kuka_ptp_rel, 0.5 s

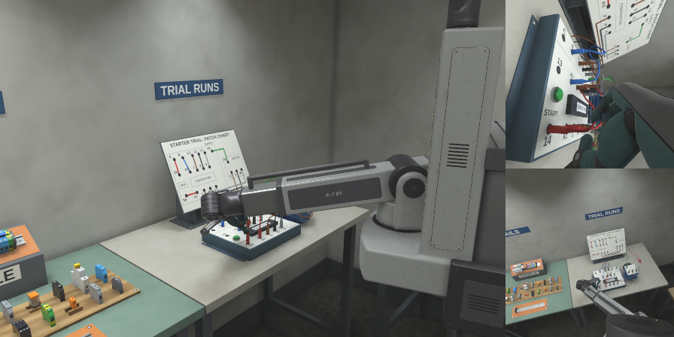R joints -18 80 87 -57 -104 58, 550 -6 108, -51 -49 -71, 57 -81 15, 8, tips 17 29 104, 18 67 105, 6 36 86, -9 32 79, -18 32 70. Torso joints 704. Base. Camera -25 1166 667, 41 -87 -26, -91 -42 -1

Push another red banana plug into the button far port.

PTP_REL {A1 6.96, A2 8.48, A3 -45.3, A4 4.56, A5 16.98, A6 -22.57}
GRIP(0.0)
SET_thumb({thumb_x 0.9, thumb_y 4.3, thumb_z -1.9})
SET_index({index_x 1.9, index_y -6.9, index_z -3.2})
SET_ring({ring_x 0.1, ring_y -0.9, ring_z -2.2})
